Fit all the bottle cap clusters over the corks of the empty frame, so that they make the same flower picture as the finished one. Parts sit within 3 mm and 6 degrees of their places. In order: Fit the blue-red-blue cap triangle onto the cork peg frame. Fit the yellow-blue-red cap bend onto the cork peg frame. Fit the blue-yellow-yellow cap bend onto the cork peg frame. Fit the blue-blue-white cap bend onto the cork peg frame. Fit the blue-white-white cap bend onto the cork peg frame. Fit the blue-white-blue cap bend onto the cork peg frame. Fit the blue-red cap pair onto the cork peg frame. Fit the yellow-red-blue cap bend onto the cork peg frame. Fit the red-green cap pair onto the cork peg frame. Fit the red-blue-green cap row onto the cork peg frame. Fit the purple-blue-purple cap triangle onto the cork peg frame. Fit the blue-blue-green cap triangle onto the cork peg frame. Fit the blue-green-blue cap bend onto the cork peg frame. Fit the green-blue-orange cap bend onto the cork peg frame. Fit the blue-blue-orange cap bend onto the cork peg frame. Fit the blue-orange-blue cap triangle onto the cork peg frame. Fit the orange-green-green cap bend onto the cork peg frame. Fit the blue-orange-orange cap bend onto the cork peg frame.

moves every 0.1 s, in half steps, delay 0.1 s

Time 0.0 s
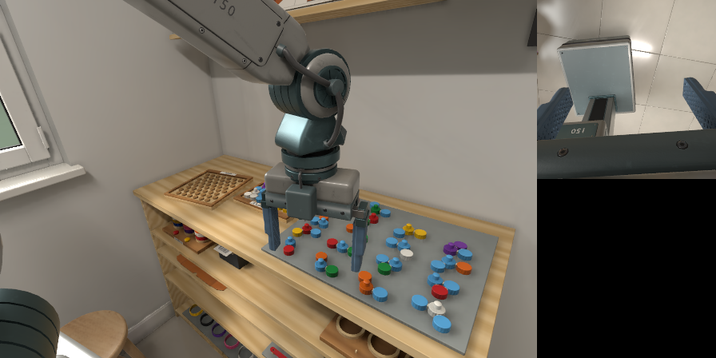C524 R510563334500600500589500454110e443460298

hold
B500500503
B501500510
B501500522
B502500534
R499500502 B502500545
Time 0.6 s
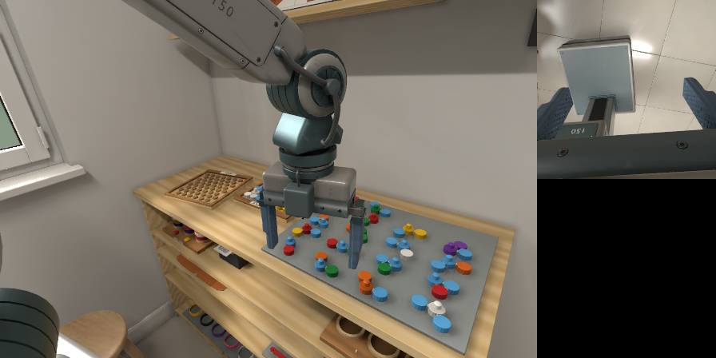C524 R509563336500600500590500456110e443460299

B503500554
B504500563
B505500570
R499500502 B505500576
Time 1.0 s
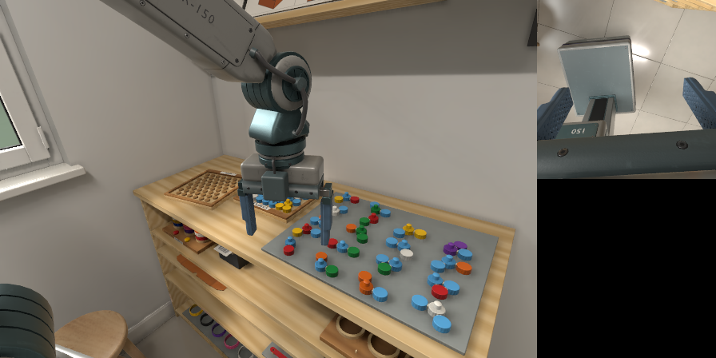C524 R500563349500600500595500469110e440460302

B504500581
B505500585
B505500588
B505500588
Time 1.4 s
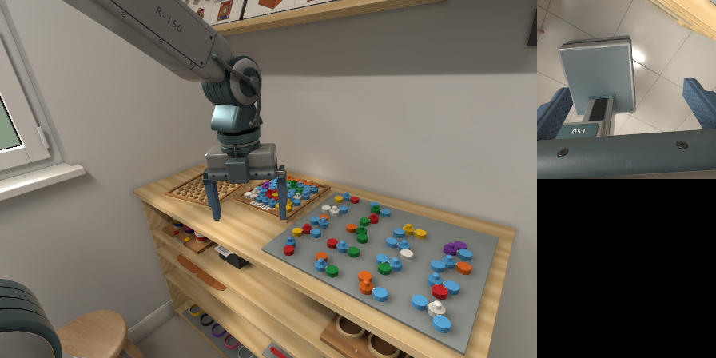C524 R483563365500600500600500490110e435460307

B505500587
B505500584
B505500580
B504500575
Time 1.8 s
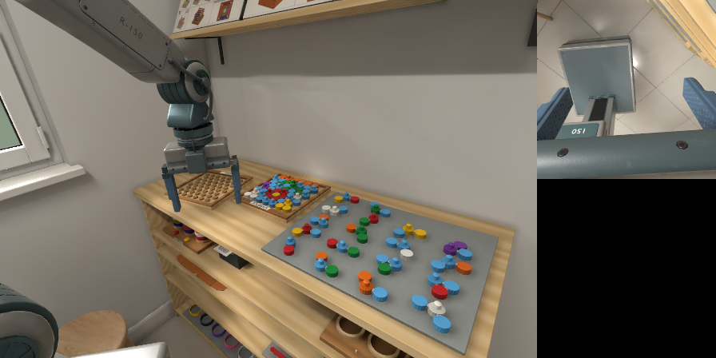C524 R461563379500600500599500514110e428460311

B504500567
B504500559
B503500549
B503500539
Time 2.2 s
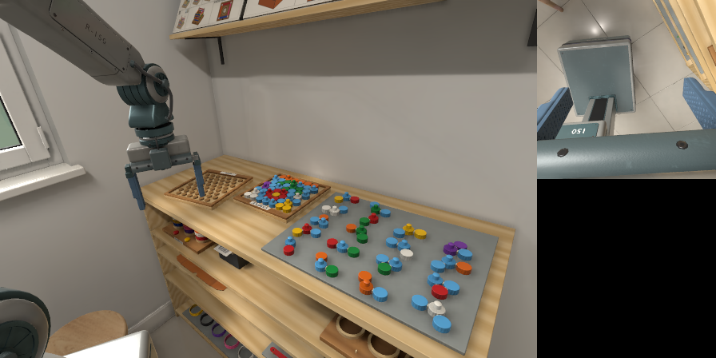C524 R441563386500600500594500533110e422460313

R503500500 B502500528
R503500500 B501500517
hold
hold
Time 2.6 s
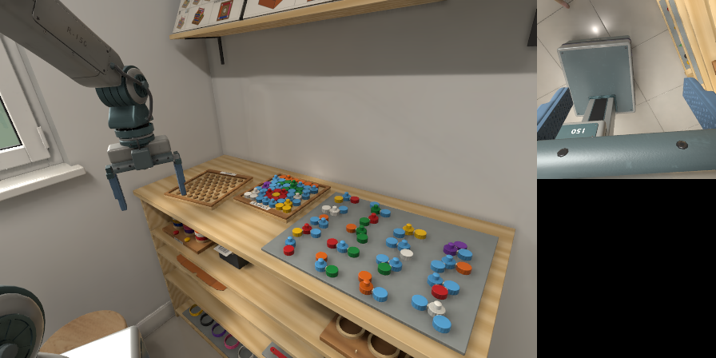C524 R432563388500600500591500541110e420460313

hold
hold
hold
hold
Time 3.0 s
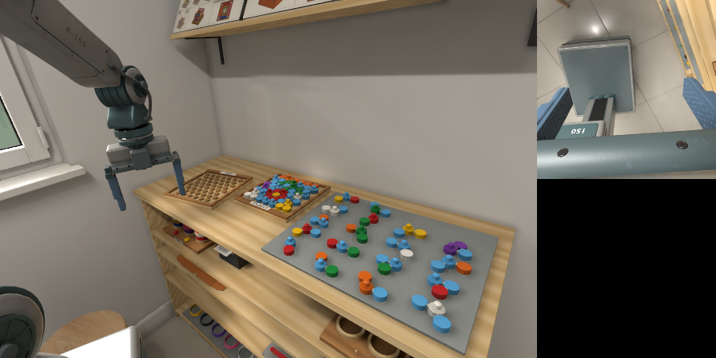C524 R432563388500600500591500541110e420460313

B501500498
B504500491
B508500482
B513500471
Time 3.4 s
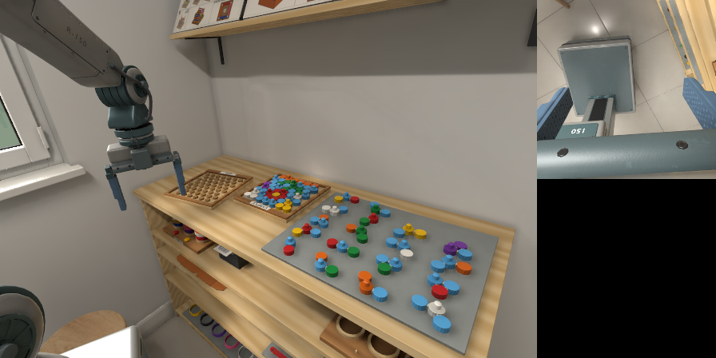C524 R432563388500600500591500541110e420460313

R502500501 B517499463
B520499454
B523499447
B527499441
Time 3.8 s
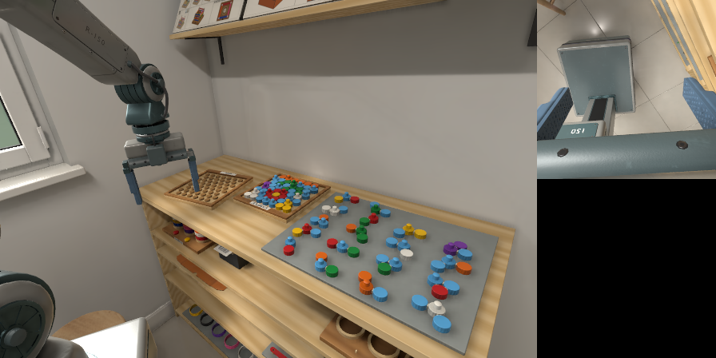C524 R440563392500600500595500532110e420460319

B530498434
R502502501 B532498427
B534498422
B536497420
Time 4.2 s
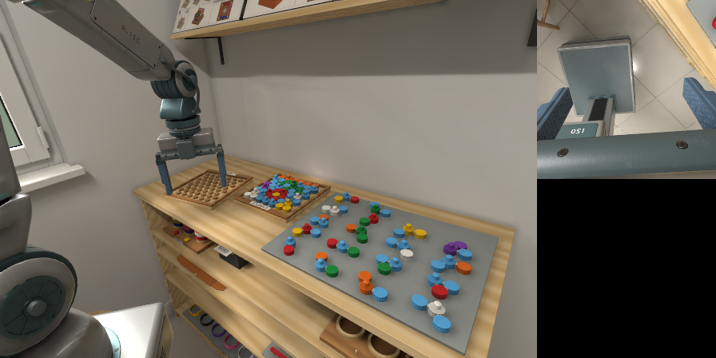C524 R456563398500600500599500514110e423460330

B538497415
B539497412
B540497412
B540497411
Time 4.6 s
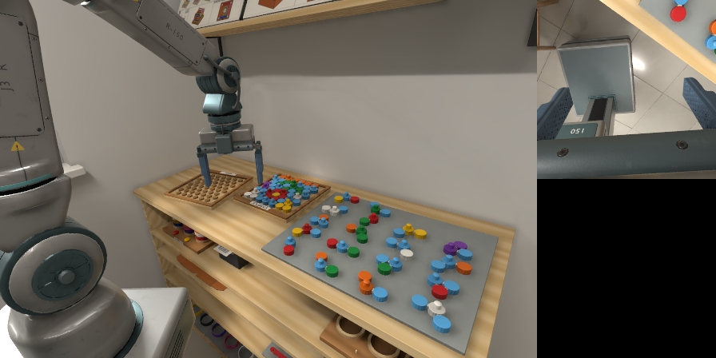C524 R477563402500600500600500490110e429460344

B539496411
B538497413
B538497416
B537497421
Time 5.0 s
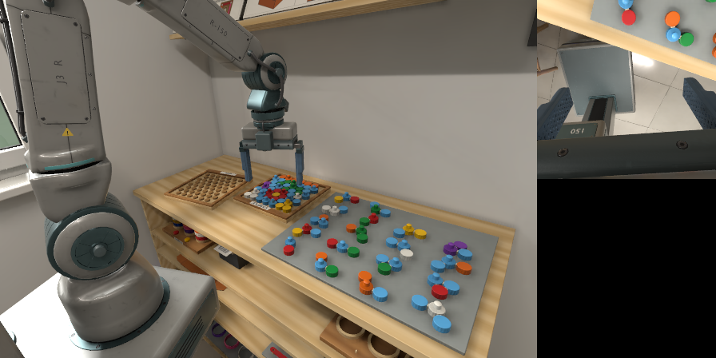C524 R499563400500600500594500466110e438460356

B534497422
B531497428
B529498436
B527498443
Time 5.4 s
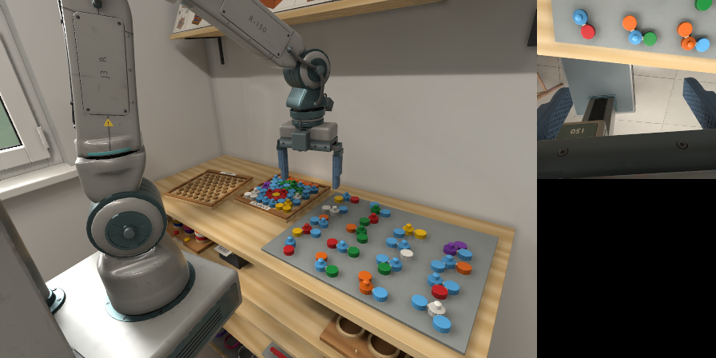C524 R518563394500600500584500446110e449460364

B523498450
B519498456
R498498499 B515499466
B512499474
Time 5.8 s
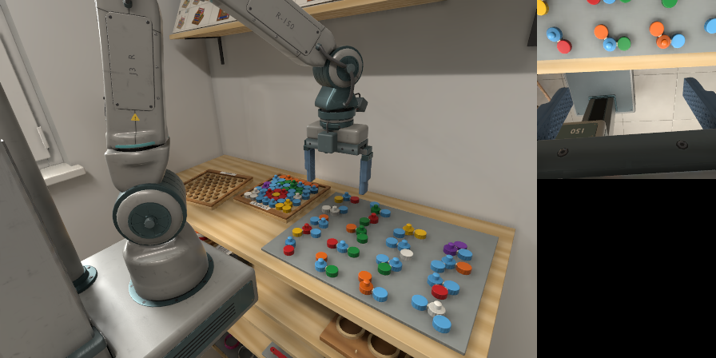C524 R530563388500600500575500434110e457460369

B508499482
R499500502
hold
hold
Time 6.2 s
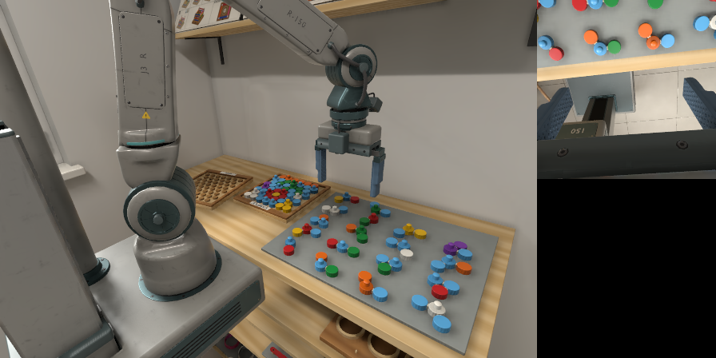C524 R534563386500600500572500430110e460460370

hold
hold
R520510496500498500460 B500500500
R539522491500498500460
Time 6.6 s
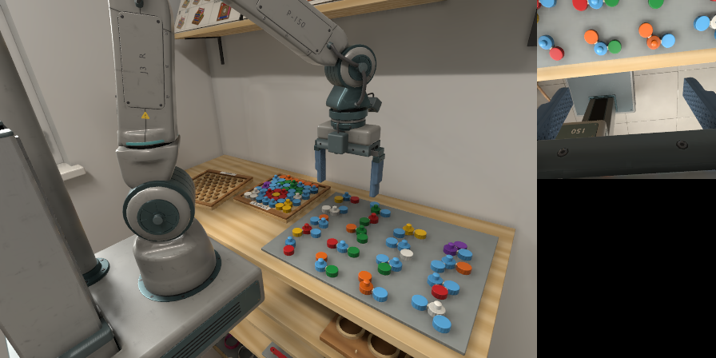C524 R534563386500600500572500430110e460460370

R564540487501496498460
R577554484501496498462
R585564481501496498500
R588572481501496498500
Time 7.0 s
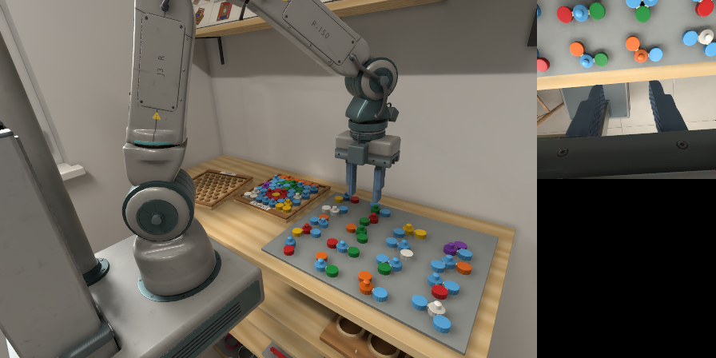C524 R545570384501600500573500432032e473462372

R586580479501494498500
R585588481501494498500
R587596482503494497500
R585602484
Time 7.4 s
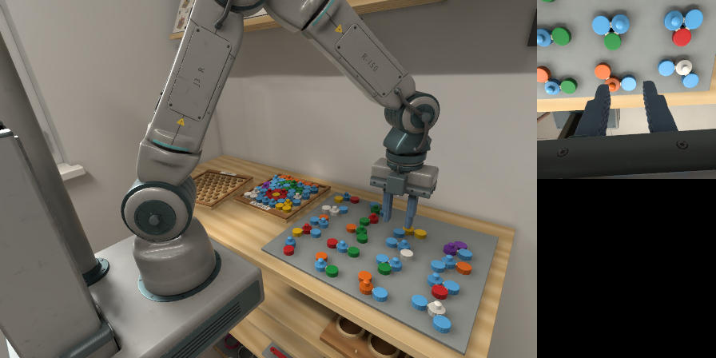C524 R562586380501600501576500435032e494472373

R578602483501496498500
R568594485501496498500
R553574488501496498500
R535548493
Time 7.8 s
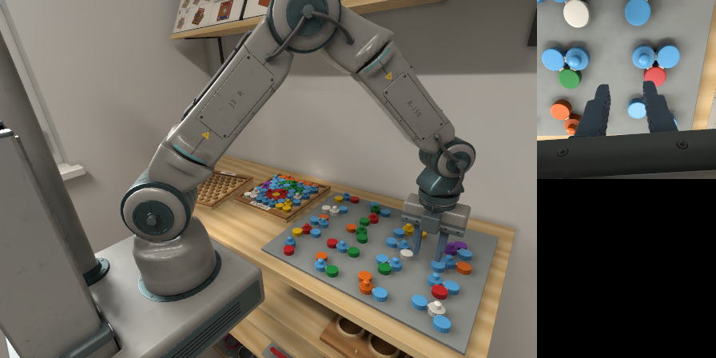C524 R578606376501600502578501437032e514487372

R518524497
R506508500500500497500
R500500500
hold
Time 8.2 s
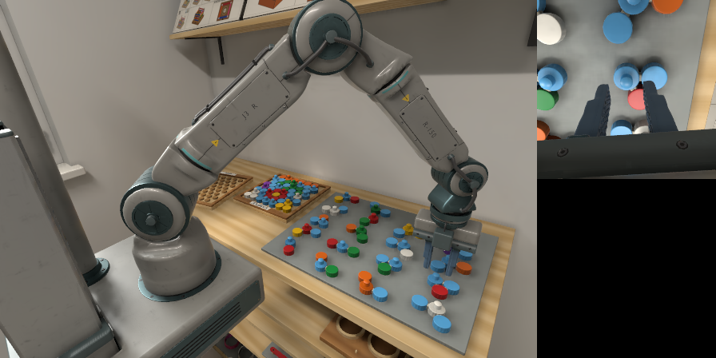C524 R583613375502600502579500438032e519493371

hold
hold
R502510501
R503520503
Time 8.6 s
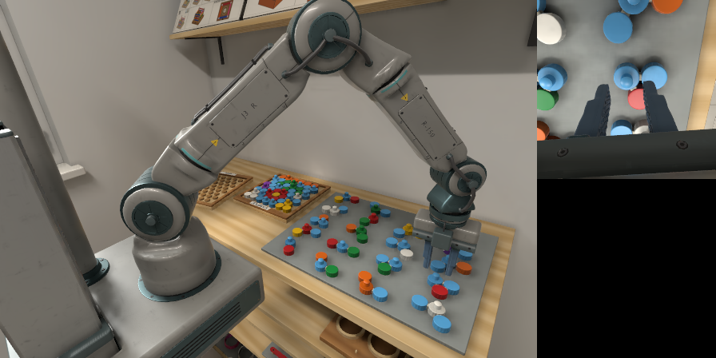C524 R583612375502600502579500438032e519493371

R503530503
R502532501
R500526500
R500514500500500500468
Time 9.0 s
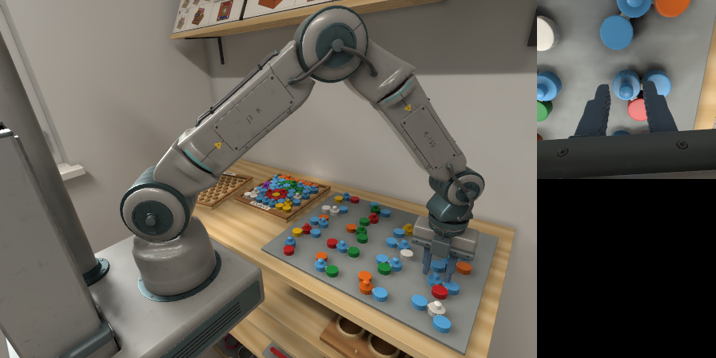C524 R584618376502600502579500438032e521496372

hold
R498502499
R500502500
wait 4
R497474503
R491448511
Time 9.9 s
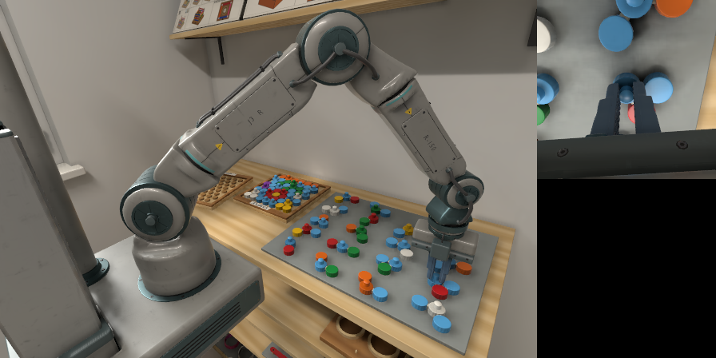C524 R584619376502600502579500438012e522497371

R467436538500498500500
R440448570
R422466597500496500500
R414482606
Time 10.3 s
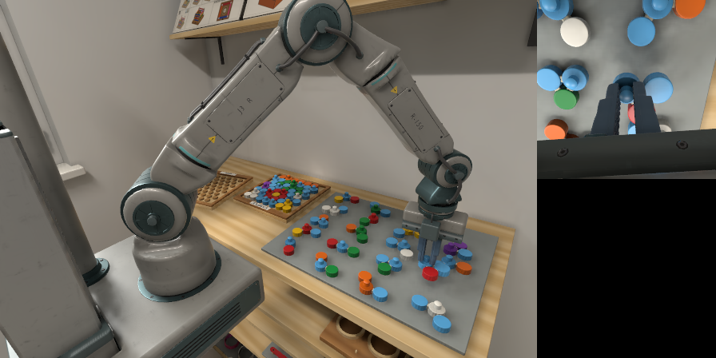C524 R578609383502600503579500439012e515489375

R412494606500496500500
R412498606
R412498606499496502500
R410500607
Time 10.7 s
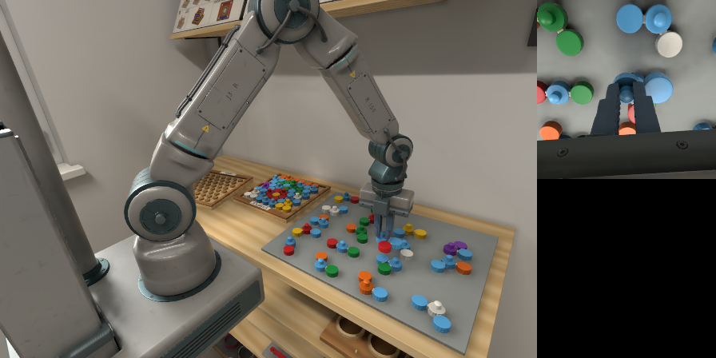C524 R560607404503600503580499440012e504481386

R410500607502496501500
R410500607502496501500
R412498606
R412500606500496500500
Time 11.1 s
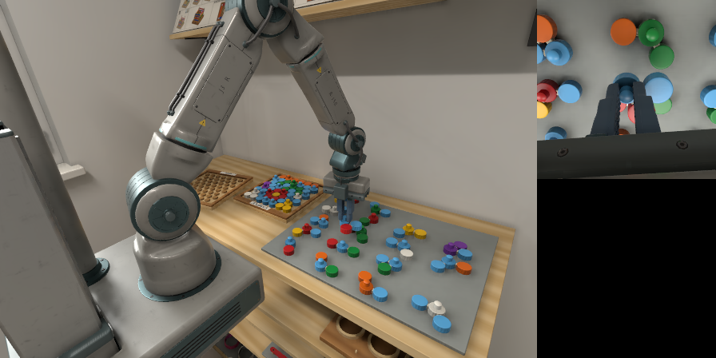C524 R542607425502600503582500442012e495478397

R412500606500496500500
R412500606500496500500
R413500607
R413500607502496501500
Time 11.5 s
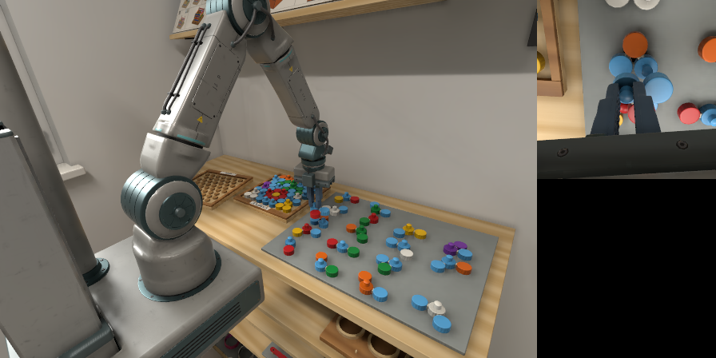C524 R524607447502600502583499444012e485478409

R412500606
R412500606500496500500
R412500606500496500500
R413500607
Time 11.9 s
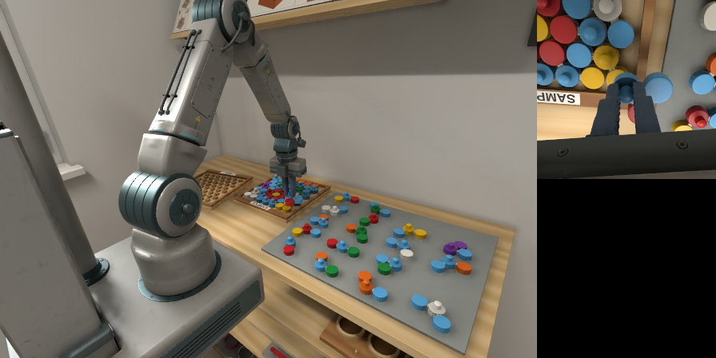C524 R506607468502600503584500446012e475480420

R414500606502496501500
R413500607
R412502606500496500500
R412500606
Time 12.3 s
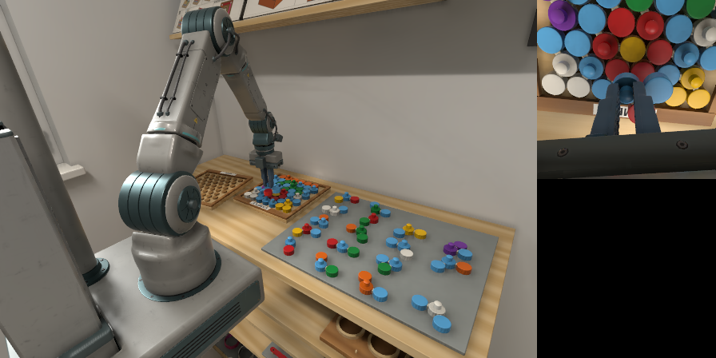C524 R488607490502600503586500449012e466486430

R413500607500496500500
R413500607
R413502607502496501500
R413502607
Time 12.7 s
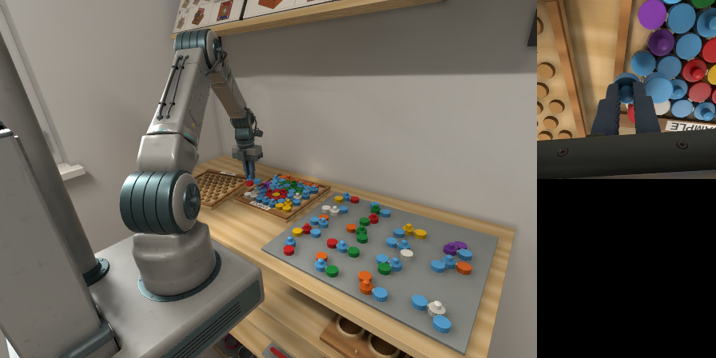C524 R470607511502600502587499450012e456495441

R413500607502496501500
R414502606
R420504600501496498500
R428508593
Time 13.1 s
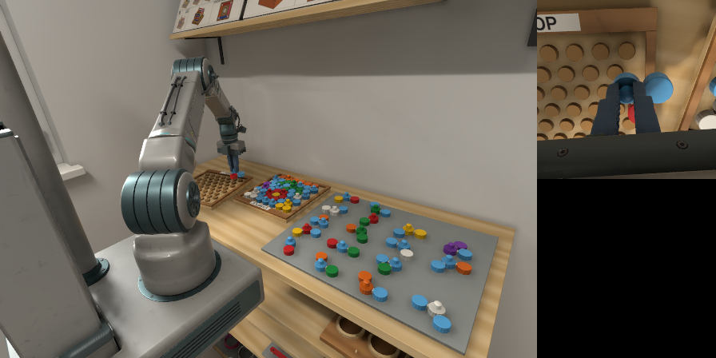C524 R452607532501600502588500452012e448510452

R444512571
R464516548502500501500
R485512524
hold
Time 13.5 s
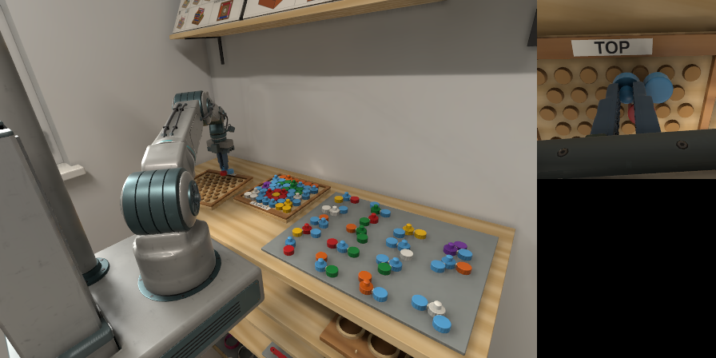C524 R440609547502600502589499454012e441531460

hold
R500498500
hold
hold
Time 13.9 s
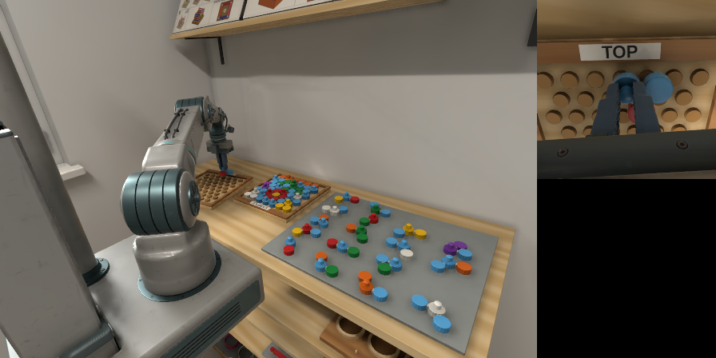C524 R439610548502600503589500454012e441534460

R494506500500498500500
R490512499
R490520499500498500500
R494522500
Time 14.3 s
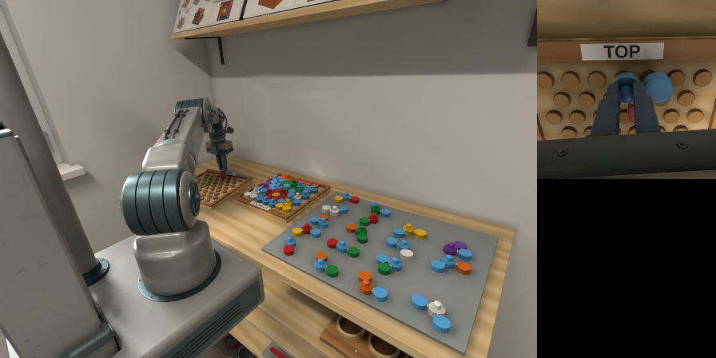C524 R438611548502600503589500454012e441535460

R497522500
R499520502
R500516500
R501514498
